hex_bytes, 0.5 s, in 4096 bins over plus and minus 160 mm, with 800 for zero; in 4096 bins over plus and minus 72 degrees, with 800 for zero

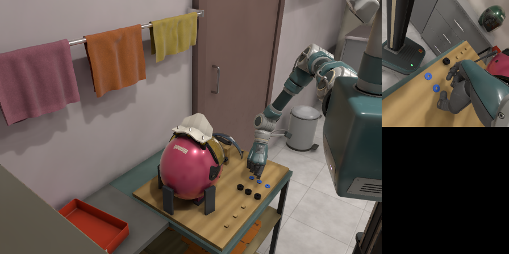R 289 825 1030, -1 100 0, -32 0 -95, 16, tips 17 25 106, 17 69 107, 7 43 74, -10 40 65, -22 40 59. Base. Camera 1639, 0 50 87, 100 0 0

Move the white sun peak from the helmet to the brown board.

8008008008008008002647FC66E8E48459C18DD7F8A69A8B800800800800800800800800800
